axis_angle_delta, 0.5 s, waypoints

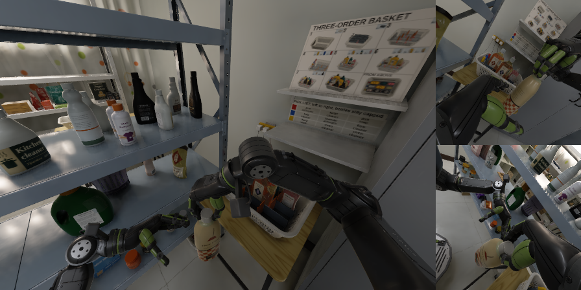R 360 -10 1077, 1 1 -100, 36 93 1, 25, tips 15 26 124, 24 65 125, 6 66 126, -10 43 56, -22 42 51. L 356 81 985, -41 -87 -26, -90 44 -4, 94, tips 15 8 124, 20 -99 126, 4 -102 125, -12 -103 122, -28 -102 104. Base. Head -7 30. Camera 113 -11 1434, 86 -10 -50, -12 -99 0

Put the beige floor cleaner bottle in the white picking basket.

right position: 6.9 -14.6 0.8; rotation: -0.01 0.00 -1.00 32.4; gripper: 1.0; thumb: 0.1 2.0 -0.6; index: -0.1 -0.8 -0.2; middle: 0.0 -1.1 -0.4; ring: 0.0 0.0 0.0; little: 0.1 -0.1 0.0
left position: 0.0 -0.1 0.0; gripper: 9.4; thumb: 0.0 0.1 0.0; index: 0.0 -0.3 -0.1; middle: 0.0 -0.1 0.0; ring: 0.0 0.0 0.0; little: 0.0 0.0 0.0
base: 0.0 0.0 0.0
